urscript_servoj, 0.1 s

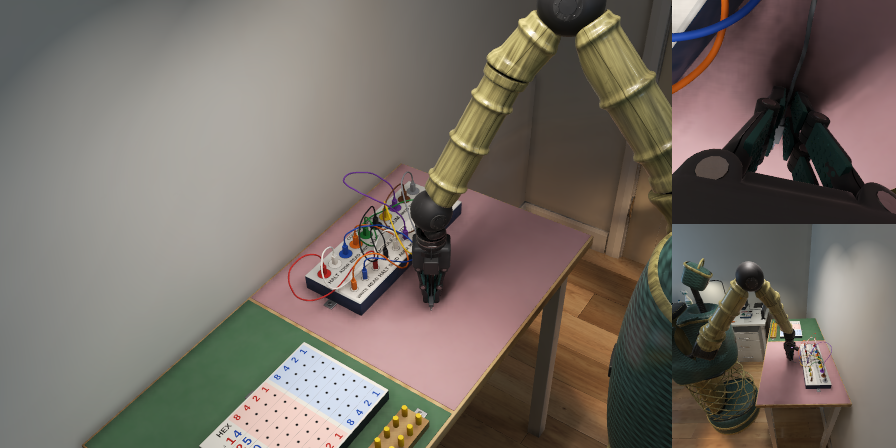R joints 144 12 13 124 -40 -28 -68, 604 -178 18, 1 0 -100, -94 -33 -1, 10. Torso joints 520. Base. Camera 189 974 1270, 37 -67 -65, -90 -42 -9
servoj([2.5177, 0.2146, 0.2336, 2.1652, -0.7018, -0.4847, -1.1935])
rq_move(233)
set_torso([0.520])
set_base([0.000, 0.000, 0.0000])

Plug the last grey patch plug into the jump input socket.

servoj([2.5334, 0.2222, 0.2373, 2.1683, -0.6980, -0.4980, -1.1976])
rq_move(255)
set_base([0.000, 0.000, -0.0002])
